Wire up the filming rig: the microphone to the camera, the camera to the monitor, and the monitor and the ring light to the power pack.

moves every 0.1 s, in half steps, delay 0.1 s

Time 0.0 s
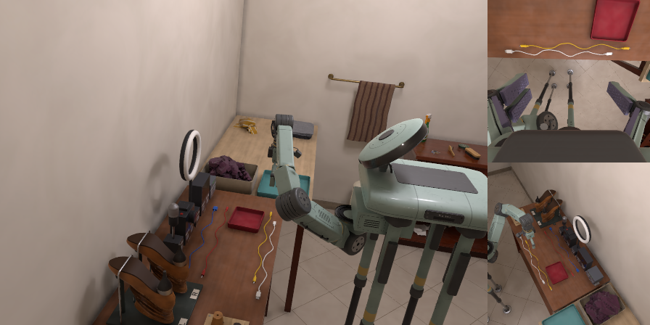C524 R547687636500600500516500599120e554670557

hold
B500498500
B500494500
B500489500
B500483500
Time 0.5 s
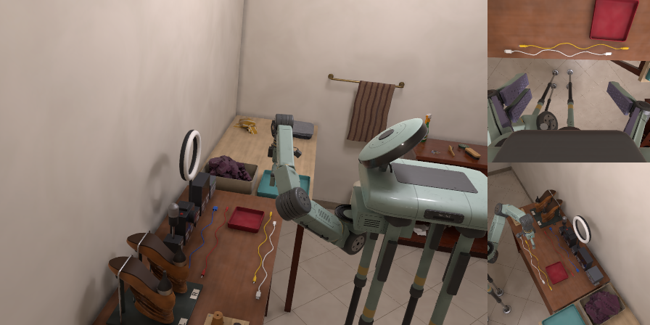C524 R547687637500600500516500599120e554670558

B500477500
B500472500
B500468500
B500465500
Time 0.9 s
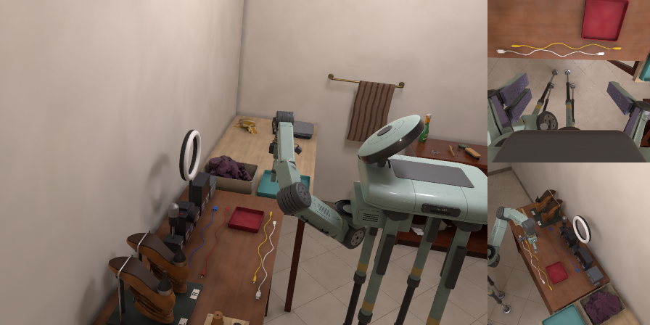C524 R549687648500600500516500599120e556670568

B500462500
B500461500
B500459500
B500459500
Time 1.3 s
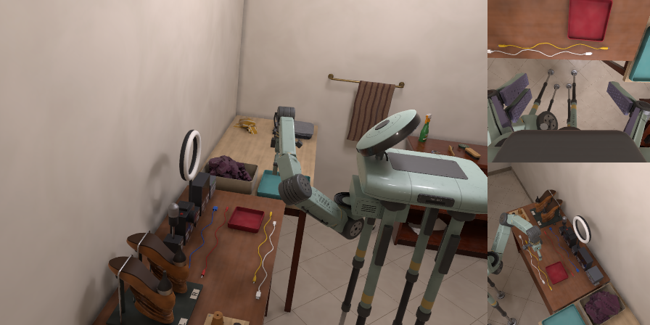C524 R552687665500600500516500599120e559670584

B500459500
B500460500
B500462500
B500465500
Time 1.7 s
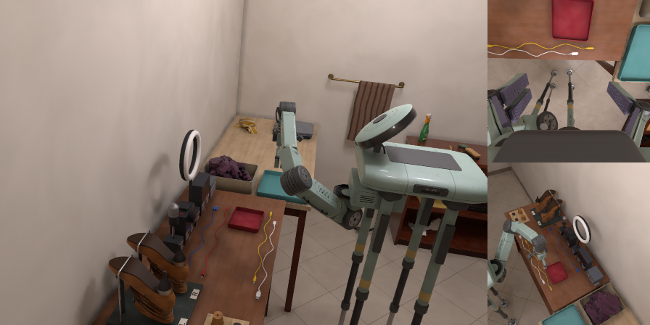C524 R555687680500600500516500599120e561670601

B500469500
B500473500
B500478500
B500483500
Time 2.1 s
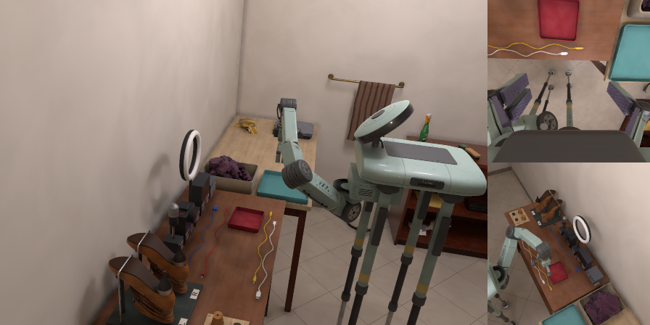C524 R557687695500600500516500599120e564670615

B500488500
hold
hold
hold
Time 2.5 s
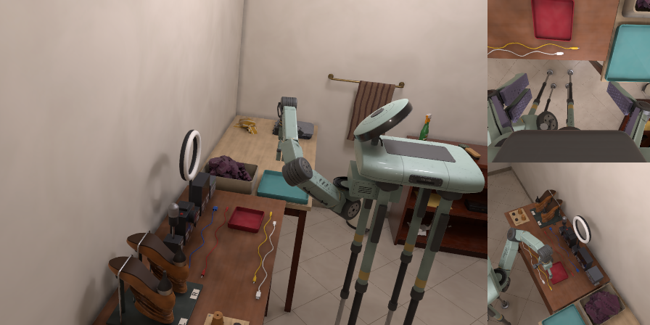C524 R558687700500600500516500599120e565670621

hold
hold
R500496539519500501500
R501490584540500501500
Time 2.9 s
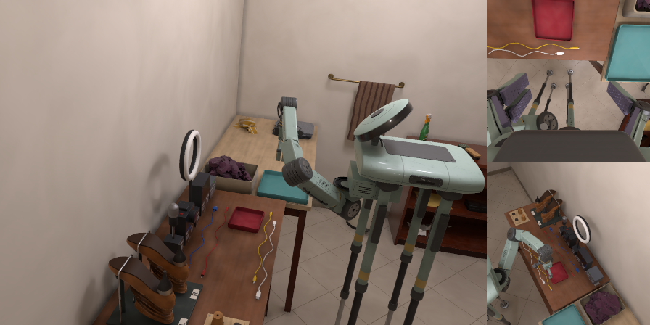C524 R558687700500600502516498599120e565670620

R502472630563500499500
R505446659579500497500e443558535
R524418660587494483500e442562542
R546398643583486464500e459552533
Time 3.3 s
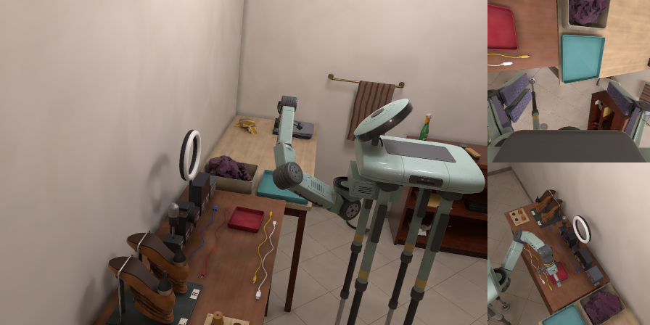C524 R558681725500591541516459590120e557677626

R563380611574482443500e470540527
R571370586566482425500e477534521
R564370560555484412500
R554372539544488406500
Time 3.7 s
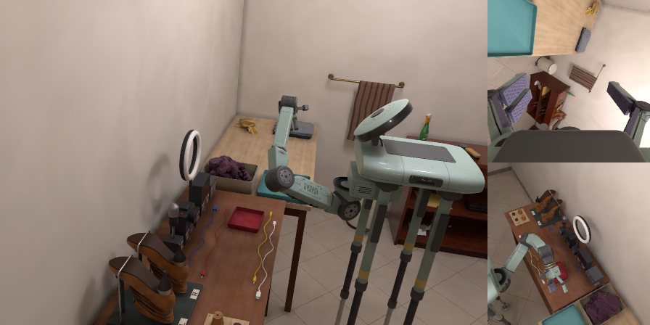C524 R572653752523546586472418551120e550685633

R539374522535492402500
R526378510530496398500
R510386502524498396500
R495394496517502397500
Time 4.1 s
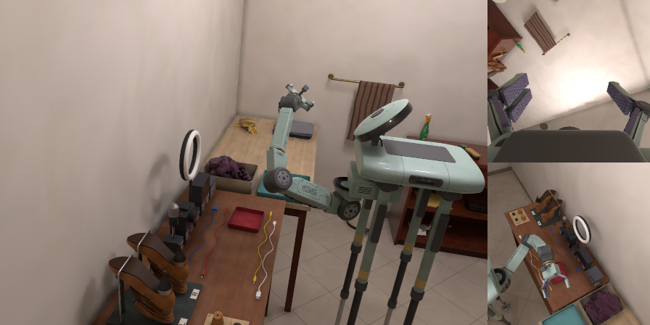C524 R579626756534502594419451531120e548687634

R480402492514506396500
R464414488513508397500
R448424484512510395500
R438438482509510396500
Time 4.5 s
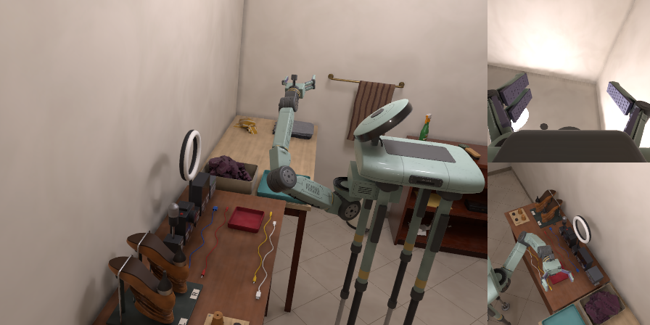C524 R574606755526468591407519533120e551683630

R426452479509510396500
R419466476508512398500
R409482474509512396500
R405494475511510397500
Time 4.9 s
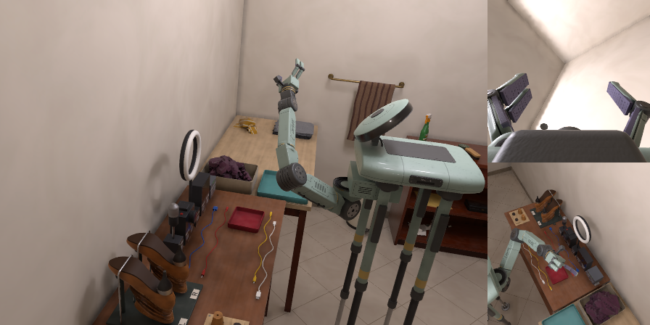C524 R558597750502451587450575543120e560676621

R407510474511508403500
R413522474510508409500e542472471
R412538473511508408500e531484476
R409552470511506401500e524492477
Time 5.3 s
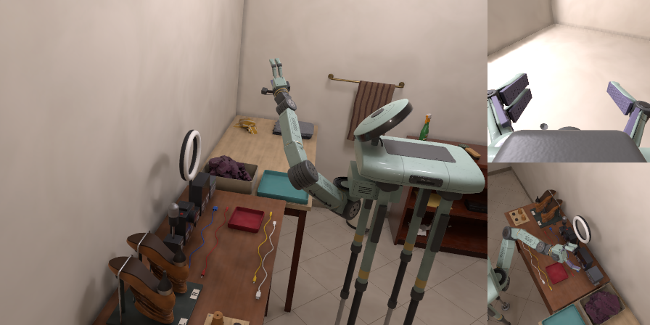C524 R538600744472454584515585551120e569669614

R413566465514504400500e510508480
R420578462515500398500e479536487
R430594459513496397500e444570499
R439612458512496395500e429588510
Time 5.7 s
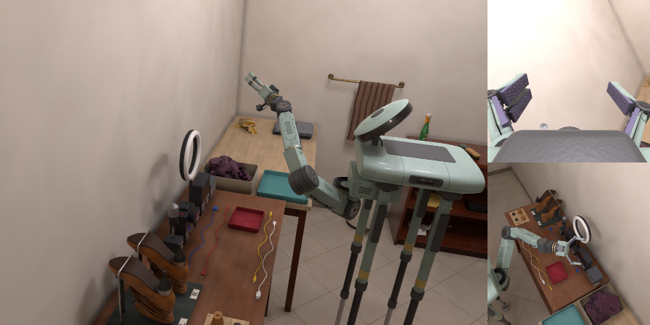C524 R519615736446476581567545558120e570673610

R453626451511490397500e457566500
R465632443508484398500e495532481
R484634431503478400500e516510470
R499642422499474400500e524504467
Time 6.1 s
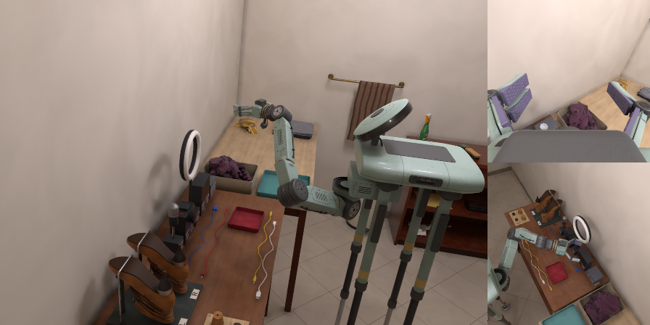C524 R510642724436516575573482566120e561687608

R514648405491468404500e533500461
R529644391479466412500e540494460
R539630376468466425500e546484460
R541614364457466440500e551476464
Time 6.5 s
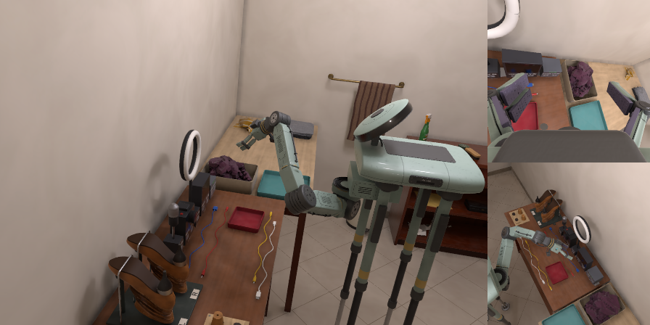C524 R515674703447563557530451582120e568688599

R544594352448470453500e557466471
R547580338438474460500e562460475
R546552359442480468500e553458487
R539528393452486474500e539460498
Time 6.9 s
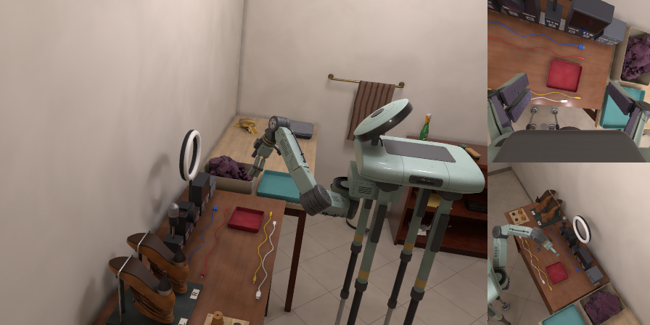C524 R525693670465592517498481598120e580683591

R523512436470492484500
R509504473485496494500
hold
hold
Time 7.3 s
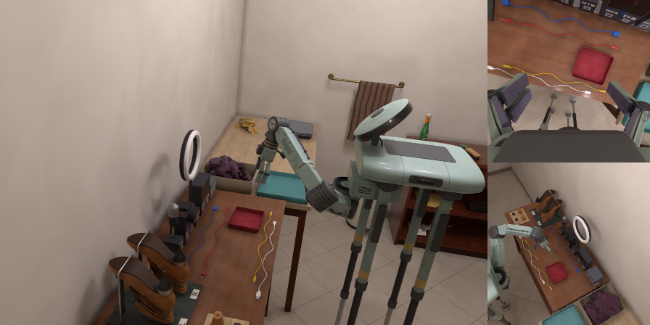C524 R529696659474597498492500600120e586678591

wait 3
R498500499
hold
hold
R492510488501494498460
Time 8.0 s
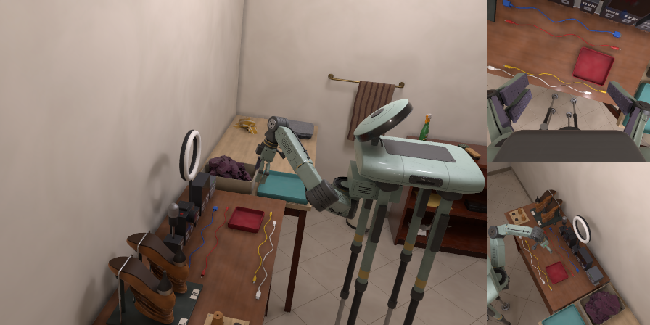C524 R529695659474597498492500600120e586677591

R481524473501484498460
R464542451501472496460
R451556433501464496460
R444564424502458494460e507522481
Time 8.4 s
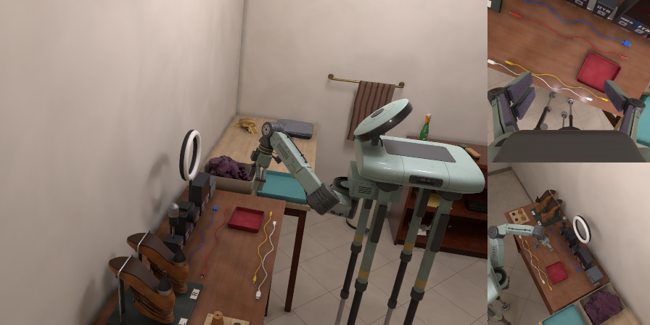C524 R523702651477597495477500597107e586680589

R441570416502454494460e506520485
R441570416502454494460e501524487
R441572416501454496460e494528489
R439572415501452496460e488530493
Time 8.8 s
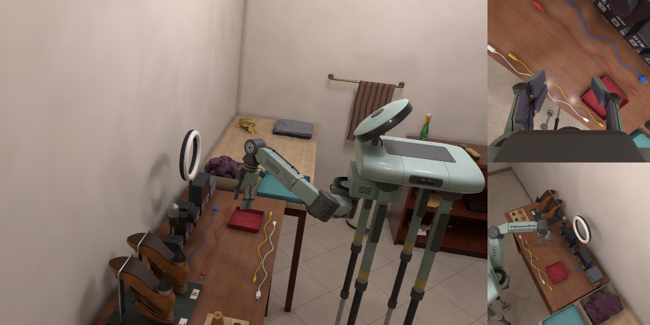C524 R511717633484598490446500584070e587685586

R439570415503454497460e483532495
R440570418503454497468e479532498
R441572416503452497500e473532502
R440570418504454500500e470536505
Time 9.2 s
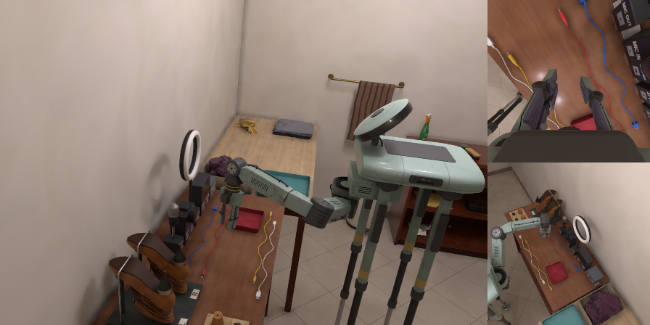C524 R499731617491599489423500564039e583692585

R439570420504454500500e464540509
R441568421504456500500e460538514
R446560429504460500500e463534517
R459544447502470501500
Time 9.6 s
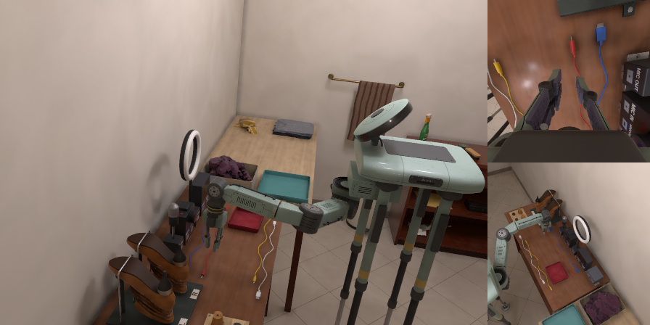C524 R485748597498600491405501530025e576700587

R472528467501480503500
R487514484
R495502496499498502500
hold
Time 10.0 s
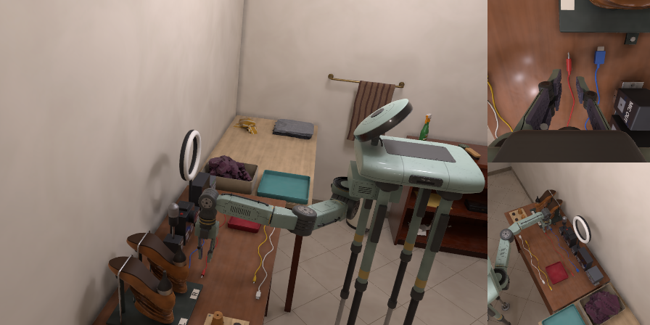C524 R480754591499600492402500518025e571705589

hold
R499514497500498500500
R499532497500496500500
R497552497500496500500
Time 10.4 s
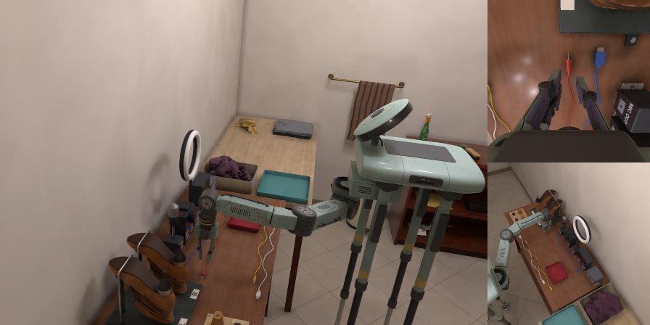C524 R480756590499600492401500517025e570705589

R498562495500496500500e498526495
R499558497
R500542500
R500526500
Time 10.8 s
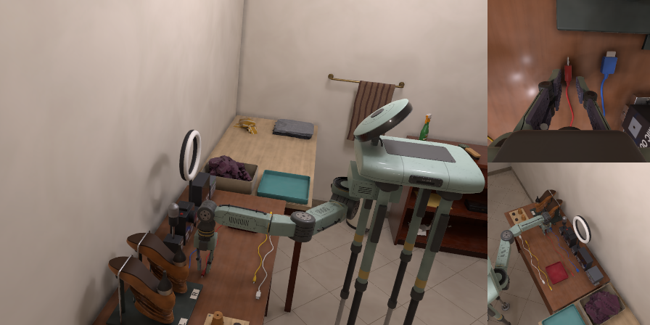C524 R480768590499600492401500515025e570711588

R500516500
hold
hold
R500508500500498500475
hold
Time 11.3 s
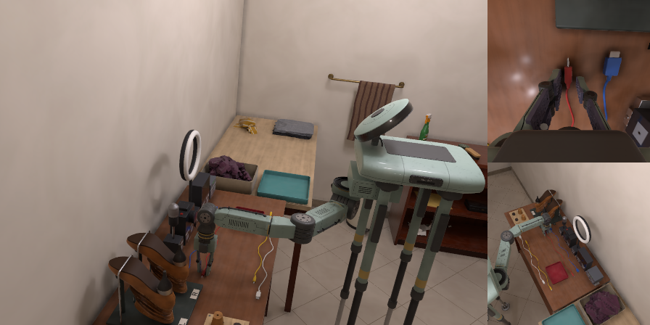C524 R480770590499600492401500515025e570713588

hold
hold
hold
hold
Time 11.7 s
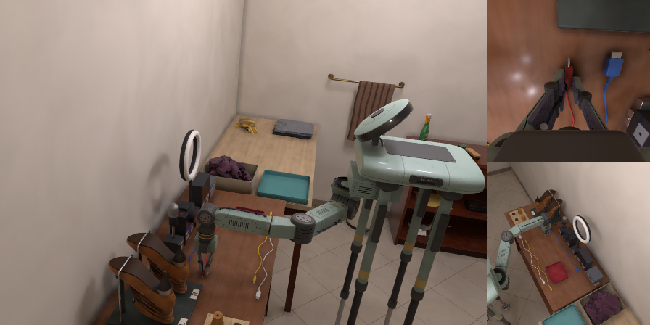C524 R480770590500600492401501514012e570713588

hold
hold
hold
hold
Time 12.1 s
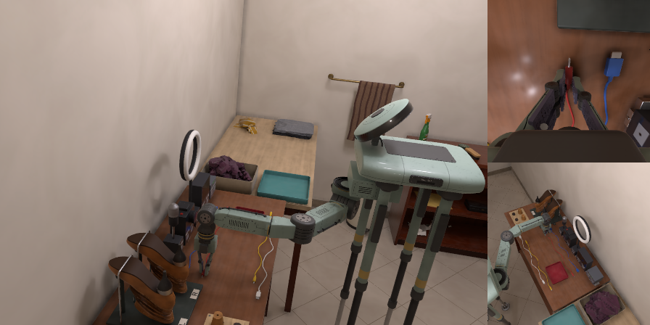C524 R480770590499600492401501514010e570713588

R497492501
R497478501499502502500
R496462505499512502500
R496456509500526500500
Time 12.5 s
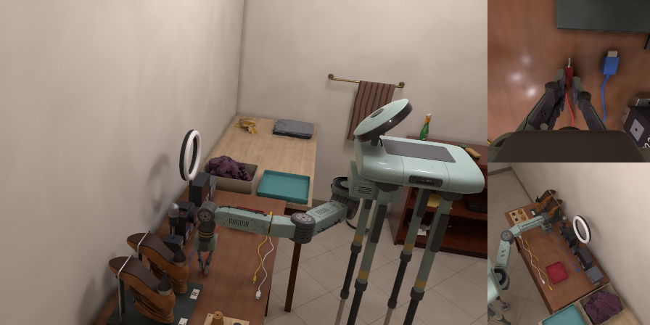C524 R480768590499600492401500514010e571712588

R495468517500542500500e496478505
R493482523500556500500
R491488527500562500500
R491492529501564498500
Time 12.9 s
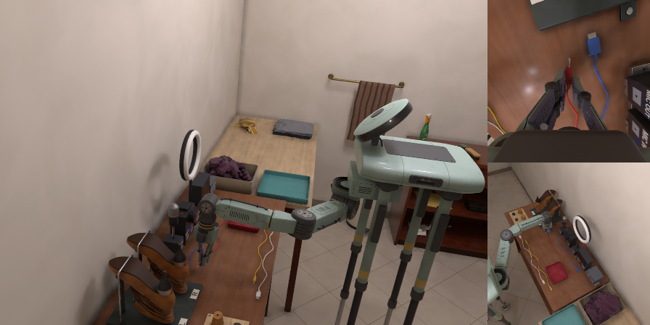C524 R479760594496600492413500549010e571708589

R489492528501566498500e495496507
R490492526500566500500
R491492529500566500500
R491494529500566500500
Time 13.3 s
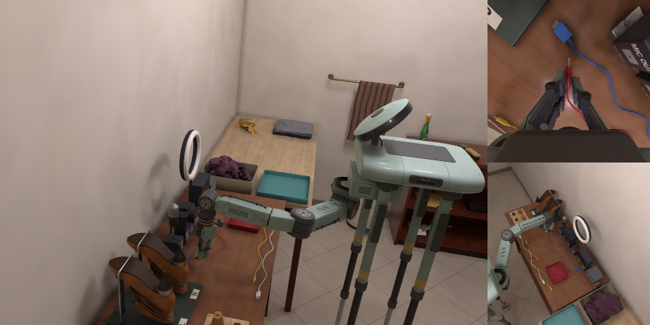C524 R476759600493600495447500585010e569708590

R491494529500566500500
R491492527500564500500e490496509
R486496525500560500500e486494514
R480502524500552500500
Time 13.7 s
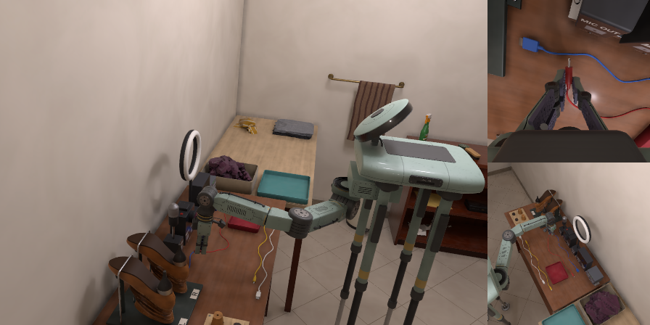C524 R474757606492600499493501600010e568709591

R472514521500536500500
R466520515500518500500
R471516508
R481510503500502500500
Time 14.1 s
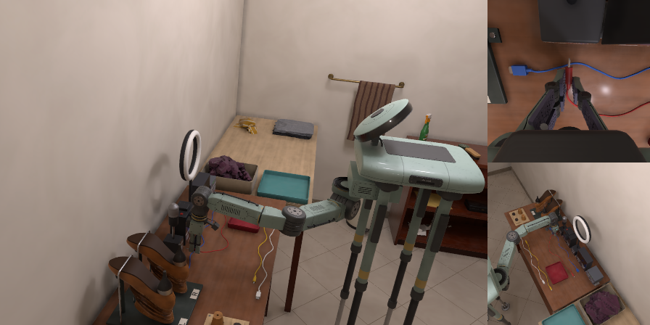C524 R468760610493600501516500599010e562711596

R491504501
hold
hold
hold
hold
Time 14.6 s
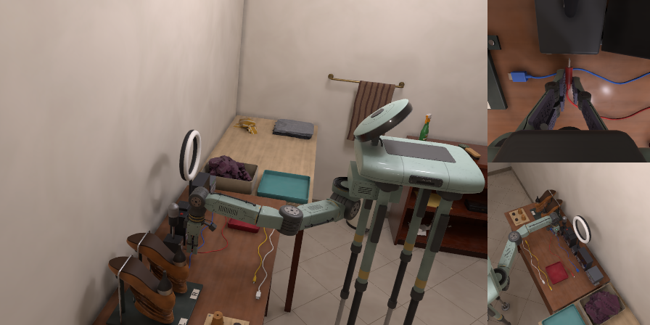C524 R466761610492600501516500599010e560712599

R498500499
R496500500
R492500503
R488500502
R488500502
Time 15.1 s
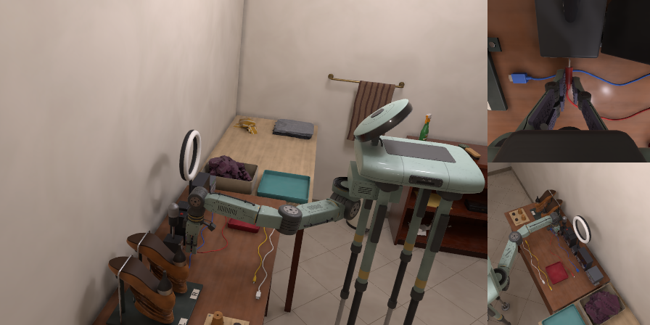C524 R465761611493600501516500599010e559712600

R488500502
R490500503
R493500501499500502500
R496500500
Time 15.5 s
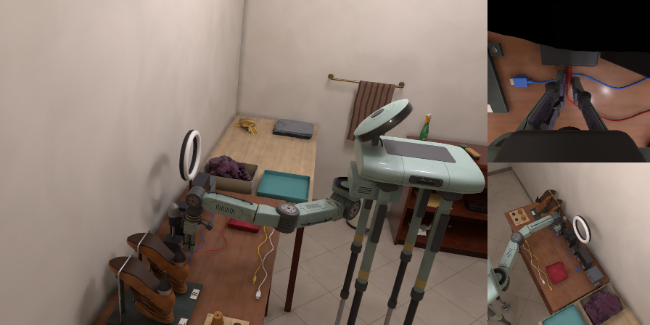C524 R463761611493600501516500599010e557712603

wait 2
R495500502
R493500501501500503500
R486502503
R481502503500500504500
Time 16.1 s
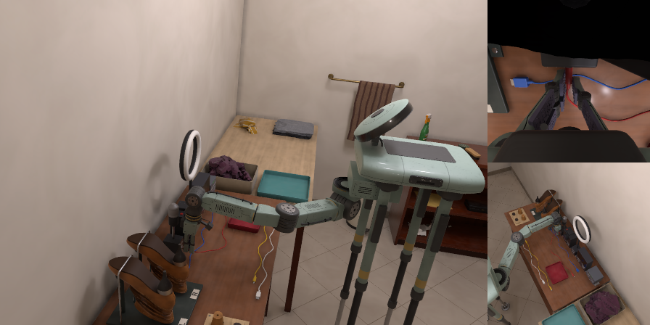C524 R463761611493600501516500599010e556712603

R481502503500500504500
R477502504500500506500
R476502506
R481502505
